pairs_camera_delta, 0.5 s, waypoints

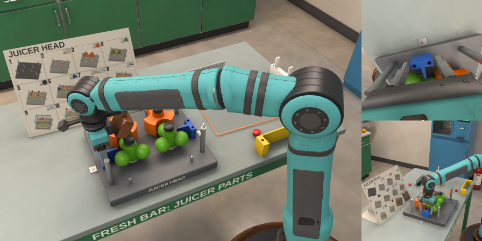R -240 99 1084, 1 73 68, -41 -62 67, 67. Base. Camera 884, -1 -73 -68

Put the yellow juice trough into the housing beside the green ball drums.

position x=+3 y=-13 z=-11 rotation rx=-0.4 ry=+0.2 rz=-0.2 | base forward=+0 left=+0 turn_left=+0.0
